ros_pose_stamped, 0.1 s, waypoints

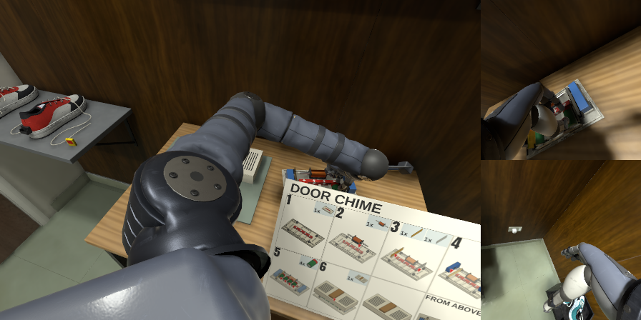R 632 -226 1201, 0 0 -100, 100 0 0, 96, tips 15 -12 123, 21 106 124, 4 106 125, -13 107 122, -28 104 102. L 547 401 831, 0 0 -100, -40 -92 0, 6, tips 15 -31 123, 16 -62 124, 6 -43 69, -10 -41 62, -22 -39 56. Head 69 45. Camera 81 77 1410, 25 66 -71, 93 -36 0
right_pose: {position: {x: 0.6319, y: -0.2264, z: 1.2011}, orientation: {x: -0.707, y: -0.707, z: 0.001, w: 0.000}}
right_gripper: {position: 0.0960}
right_thumb: {thumb_x: 0.0149, thumb_y: -0.0120, thumb_z: 0.1231}
right_index: {index_x: 0.0211, index_y: 0.1056, index_z: 0.1242}
right_middle: {middle_x: 0.0039, middle_y: 0.1063, middle_z: 0.1253}
right_ring: {ring_x: -0.0125, ring_y: 0.1067, ring_z: 0.1216}
right_little: {little_x: -0.0281, little_y: 0.1044, little_z: 0.1022}
left_pose: {position: {x: 0.5467, y: 0.4008, z: 0.8306}, orientation: {x: -0.979, y: 0.204, z: -0.001, w: 0.001}}
left_gripper: {position: 0.0063}
left_thumb: {thumb_x: 0.0153, thumb_y: -0.0313, thumb_z: 0.1233}
left_index: {index_x: 0.0162, index_y: -0.0618, index_z: 0.1241}
left_middle: {middle_x: 0.0060, middle_y: -0.0433, middle_z: 0.0694}
left_ring: {ring_x: -0.0100, ring_y: -0.0406, ring_z: 0.0616}
left_little: {little_x: -0.0215, little_y: -0.0395, little_z: 0.0558}
head: {pan: 1.203, tilt: 0.786}

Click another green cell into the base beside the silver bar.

right_pose: {position: {x: 0.6313, y: -0.2259, z: 1.2018}, orientation: {x: -0.707, y: -0.707, z: 0.000, w: 0.000}}
left_pose: {position: {x: 0.5466, y: 0.4012, z: 0.8485}, orientation: {x: -0.978, y: 0.206, z: 0.001, w: 0.002}}
left_gripper: {position: 0.0150}
left_thumb: {thumb_x: 0.0143, thumb_y: -0.0258, thumb_z: 0.1248}
left_index: {index_x: 0.0147, index_y: -0.0679, index_z: 0.1253}
left_middle: {middle_x: 0.0060, middle_y: -0.0433, middle_z: 0.0714}
left_ring: {ring_x: -0.0100, ring_y: -0.0406, ring_z: 0.0636}
left_little: {little_x: -0.0214, little_y: -0.0395, little_z: 0.0586}
head: {pan: 1.201, tilt: 0.786}
